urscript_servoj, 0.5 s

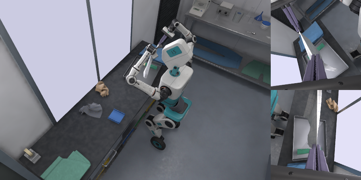R joints 141 62 -89 96 127 -102 -48, 389 -257 422, 31 38 -87, 94 5 35, 2. L joints 115 24 -53 102 112 -87 -19, 339 -47 445, 21 -64 -74, -87 22 -44, 3. Torso joints 252. Base. Camera -290 1231 1639, 33 -53 -78, -81 -58 6
servoj([2.4589, 1.0878, -1.5532, 1.6824, 2.2116, -1.7753, -0.8433]) # right
rq_move(251) # right
servoj([2.0023, 0.4188, -0.9259, 1.7761, 1.9487, -1.5228, -0.3277]) # left
rq_move(250) # left
set_torso([0.252])
set_base([0.000, 0.000, 0.0000])

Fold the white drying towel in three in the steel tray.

servoj([2.4588, 1.0881, -1.5534, 1.6814, 2.2117, -1.7757, -0.8430]) # right
rq_move(255) # right
servoj([2.0027, 0.4179, -0.9266, 1.7742, 1.9492, -1.5243, -0.3285]) # left
rq_move(255) # left
set_base([0.000, 0.000, 0.0001])
